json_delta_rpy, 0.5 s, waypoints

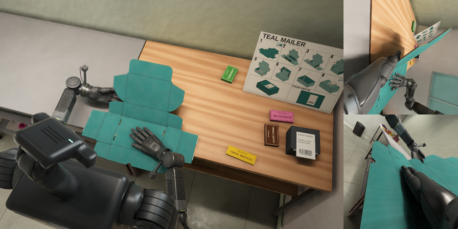R 346 -38 732, 22 34 -92, 39 83 40, 29, tips 53 105 75, 27 143 97, 4 154 101, -18 145 97, -40 121 86. L 472 136 892, -49 -82 29, -55 55 62, 14, tips 56 -104 74, 25 -135 106, 4 -131 119, -14 -117 119, -40 -123 85. Base. Camera -88 -335 1969, 45 16 -88, 28 -96 -4

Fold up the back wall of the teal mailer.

{"right": {"position": {"x": -4.4, "y": -3.7, "z": -16.4}, "rotation": {"roll": -3.8, "pitch": 3.1, "yaw": 0.0}, "grip": 0.14, "thumb": {"thumb_x": 3.9, "thumb_y": -1.4, "thumb_z": -0.3}, "index": {"index_x": 0.8, "index_y": -9.7, "index_z": 9.7}, "middle": {"middle_x": 1.1, "middle_y": -12.0, "middle_z": 12.2}, "ring": {"ring_x": 0.1, "ring_y": -9.3, "ring_z": 9.5}, "little": {"little_x": 0.1, "little_y": -1.7, "little_z": 2.5}}, "left": {"position": {"x": -31.2, "y": -13.9, "z": 9.1}, "rotation": {"roll": 12.7, "pitch": -15.0, "yaw": -10.4}, "thumb": {"thumb_x": 0.8, "thumb_y": 0.5, "thumb_z": 0.0}, "index": {"index_x": 0.0, "index_y": -0.2, "index_z": -0.3}, "middle": {"middle_x": 0.0, "middle_y": 0.2, "middle_z": 0.1}, "ring": {"ring_x": 3.9, "ring_y": 11.5, "ring_z": 4.2}, "little": {"little_x": -0.1, "little_y": 0.0, "little_z": 0.0}}, "base": {"forward": -0.1, "left": -0.1, "turn_left": 0.0}}
